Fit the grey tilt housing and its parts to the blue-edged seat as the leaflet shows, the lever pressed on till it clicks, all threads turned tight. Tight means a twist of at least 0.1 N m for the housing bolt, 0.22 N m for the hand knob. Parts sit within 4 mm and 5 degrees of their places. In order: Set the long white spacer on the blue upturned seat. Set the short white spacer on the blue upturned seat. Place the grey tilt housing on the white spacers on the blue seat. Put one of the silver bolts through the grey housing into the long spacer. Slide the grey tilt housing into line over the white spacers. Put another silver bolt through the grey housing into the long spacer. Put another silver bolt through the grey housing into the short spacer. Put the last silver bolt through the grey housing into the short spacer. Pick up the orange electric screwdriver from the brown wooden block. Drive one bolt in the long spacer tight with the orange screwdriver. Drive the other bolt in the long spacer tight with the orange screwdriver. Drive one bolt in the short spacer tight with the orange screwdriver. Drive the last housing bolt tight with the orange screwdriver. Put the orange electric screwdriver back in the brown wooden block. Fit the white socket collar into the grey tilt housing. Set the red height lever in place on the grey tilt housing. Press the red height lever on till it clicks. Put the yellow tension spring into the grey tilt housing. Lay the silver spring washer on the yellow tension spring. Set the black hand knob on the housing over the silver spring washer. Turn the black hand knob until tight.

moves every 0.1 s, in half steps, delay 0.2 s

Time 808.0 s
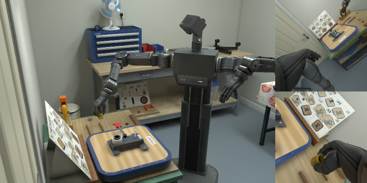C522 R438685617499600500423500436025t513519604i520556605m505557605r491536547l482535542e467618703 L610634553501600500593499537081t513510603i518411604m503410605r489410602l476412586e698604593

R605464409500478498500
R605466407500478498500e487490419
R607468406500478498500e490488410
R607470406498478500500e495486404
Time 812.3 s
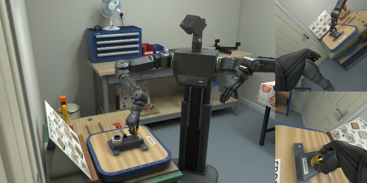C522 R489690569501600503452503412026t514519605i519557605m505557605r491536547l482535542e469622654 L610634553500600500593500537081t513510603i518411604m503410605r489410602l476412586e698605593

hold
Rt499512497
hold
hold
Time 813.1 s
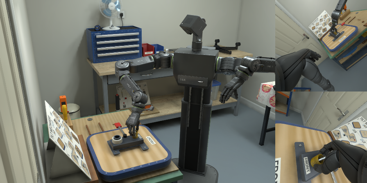C522 R489692569501600503452503412027t514518605i520557605m505557605r491536547l482535542e469622654 L611634553500600500593500537081t513510603i518411604m503410605r489410602l476412586e698605593

Rt500498500i500502500m500503500
Rt500497500i500503500m500503500
Rt499494500i500508500m500507500r500499503l500499502
Rt499496500l500499504
Ri500505500m500505500r500498506l500499503
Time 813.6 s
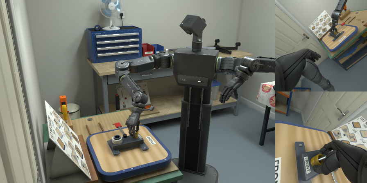C522 R489692569501600503452503412035t514514605i520562605m505562605r491536547l482535543e469622654 L611634553500600500593500537081t513510603i518411604m503410605r489410602l476412586e698605593

Rt499499500r500500503l501499505
Rt499500500r500500503
Rr500500502
hold
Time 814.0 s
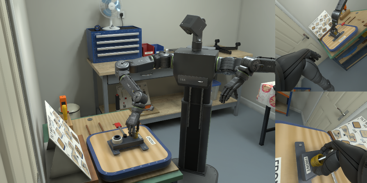C522 R489692569501600503452503412042t513512605i520566605m505566605r492535552l482533548e469622654 L611634553500600500593500537081t513510603i518411604m503410605r489410602l476412586e698605593

Rr500500501l500500501
Rr500500501
Rl500500501
R500494502
R500486502r500499501
R500472502
R501460504
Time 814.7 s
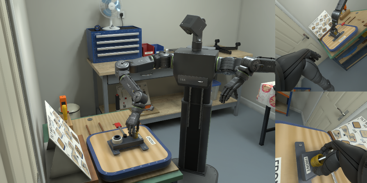C522 R489691569501600503452503412042t513512605i520566605m505567605r492535555l482533550e469622654 L611634553500600500593500537081t513510603i518411604m503410605r489410602l476412586e698605593

R501454504
R501460504
R499470502
hold
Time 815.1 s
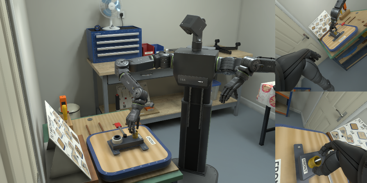C522 R490685569501600503452503412042t513512605i520566605m505567605r492534555l482533550e469619655 L611634553500600500593500537081t513510603i518411604m503410605r489410602l476412586e698605593

R500492502
hold
hold
hold
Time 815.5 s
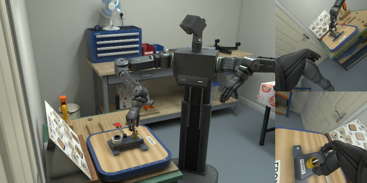C522 R489683569501600503452503412042t513512605i520566605m505567605r492534555l482533550e469618655 L610634553500600500593500537081t513510603i518411604m503410605r489410602l476412586e698605593

Rt500499500i500501500m500499500
Rt500495501i499507501m499492497
Rt499487501i496515501m499478484
Rt500481499i495519499m499473468
Rt500483498i494515497m500479464
Rm501491473
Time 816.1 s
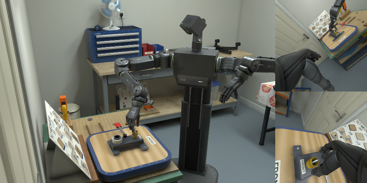C522 R490683569501600503452503412051t512500606i517581607m504546590r492534555l482533550e469618655 L611634553500600500593500537081t513510603i518411604m503410605r489410602l476412586e698605593

hold
Rt500498499
Rm500500498
hold
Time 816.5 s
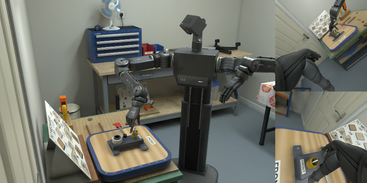C522 R490683569501600503452503412059t513490603i513587605m505537563r492534555l482533550e469618655 L611634553500600500593500537081t513510603i518411604m503410605r489410602l476412586e698605593

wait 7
R491500513500504500500t500509500i500495501
R478500528500506500500t500513496i500489495
R457504552500512500500t500516490i500488491
R440506574500518500500t500513488i500491489
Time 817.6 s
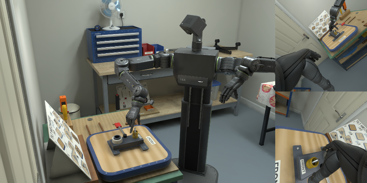C522 R489683570501600503452503413054t513494603i513584605m505537562r492534555l482533550e468618657 L611634553500600500593500537081t513510603i518411604m503410605r489410602l476412586e698605593

R426508594500522500500t500505493i500495490e478498590
R416508605500526500500t500503495i500497494e481498601
R411508608498526500500t500501500i500499500e487496606
R411510610500526500500t500505499i500496501m500500498r500500498l500500499
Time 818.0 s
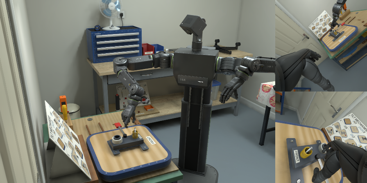C522 R479684581501600502443503418033t513508593i513571594m505537562r492534555l482533550e465618671 L610634553500600500593500537081t513510603i518411604m503410605r489410602l476412586e698604593

R411512610500526500500t500501500i500499499m500499500r500500501l501500500
R413514609500526500500t500503499i501496497m500500499r500500499l500500499
R411514610500528502500t500504499i501495497m500500497r500500498l500500498
R411514610500528502500t500506499i501493498m500500497l500500498
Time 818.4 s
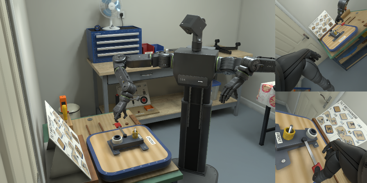C522 R465686599502600501432502427029t513511592i513568593m505536562r492534555l482533550e464618689 L610634553500600500593500537081t513510603i518411604m503410605r489410602l476412586e698604593

R413518609500526502500t500497500i500503500m500500502r500500501l500500501
R413522608500526502500
R415526607500526502500t500495500i499506501m500500503
R415532607500526502500
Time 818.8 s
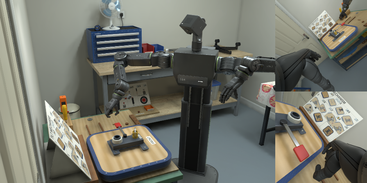C522 R451689617502600501422502438025t513513591i514565591m505536561r492534554l482533549e467618704 L610634553500600500593500537081t513510603i518411604m503410605r489410602l476412586e698604593

R414534605499526502500
R414538605498526500500
R414538605500526500500e520498538
R416540605500526502500e517504529
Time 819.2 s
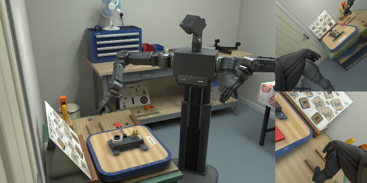C522 R437694634501600500413501450031t513510591i513569592m505537562r492534555l482533550e471617714 L610634553500600500593500537081t513510603i518411604m503410605r489410602l476412586e698604593

R416540605500526502500
R416542605500526502500
R416542605500526502500
R420544602500524502500
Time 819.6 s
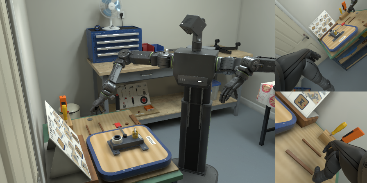C522 R423701651501600500407501463031t513510591i513569592m505537562r492534555l482533550e473618718 L610634553500600500593500537081t513510603i518411604m503410605r489410602l476412586e698604593

R428544592499522502500
R441546578500518502500
R457538554500514502500
R475530533
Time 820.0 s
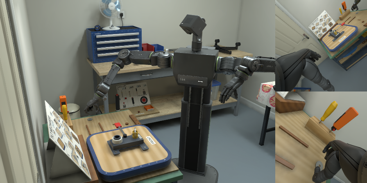C522 R410709667501600499403501476031t513510591i513569592m505537562r492534555l482533550e472618716 L610634553500600500593500537081t513510603i518411604m503410605r489410602l476412586e698604593

R489518515
hold
hold
hold
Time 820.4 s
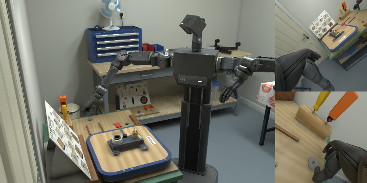C522 R405714673500600500402500480031t513510591i513569592m505537562r492534555l482533550e471619713 L610634553500600500593500537081t513510603i518411604m503410605r489410602l476412586e698604593

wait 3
R502498500
hold
hold
R504506499
R504514499
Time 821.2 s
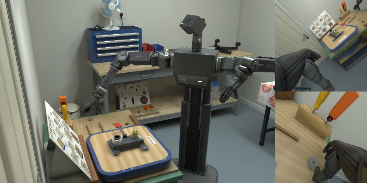C522 R405714672500600500402500481031t513510591i513569592m505537562r492534555l482533550e471619713 L610634553500600500593500537081t513510603i518411604m503410605r489410602l476412586e698604593

R503526497
R501538498
R502544500
R502544500
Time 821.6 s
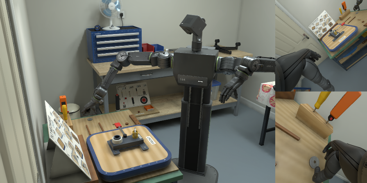C522 R406717672500600500402500481031t513510591i513569592m505537562r492534555l482533550e469620710 L610634553500600500593500537081t513510603i518411604m503410605r489410602l476412586e698604593

R504534501
R502522501
R502510501500502500500
hold
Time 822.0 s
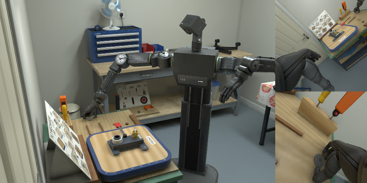C522 R406724672500600500402500481031t513510591i513569592m505537562r492534555l482533550e468623705 L610634553500600500593499537081t513510603i518411604m503410605r489410602l476412586e698604593

hold
hold
Rt500499500
hold
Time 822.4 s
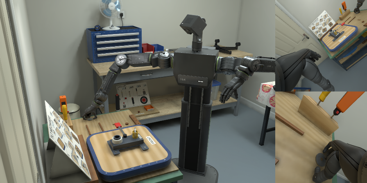C522 R406724672500600500402500481031t513510591i513569591m505537562r492534555l482533550e468623704 L611634553500600500593500537081t513510603i518411604m503410605r489410602l476412586e698604593

hold
Rt501505500i501495500
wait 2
Rt501505500i500495500
hold
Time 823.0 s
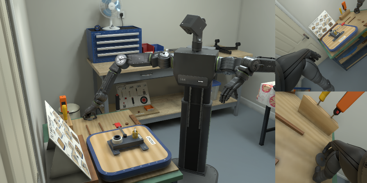C522 R406724672500600500402500481026t513512591i514565591m505537562r492534555l482533550e468623704 L611634553500600500593500537081t513510603i518411604m503410605r489410602l476412586e698604593

R500502502i500495501
Ri500495501
Rt500502500
Rt499499500i500499500
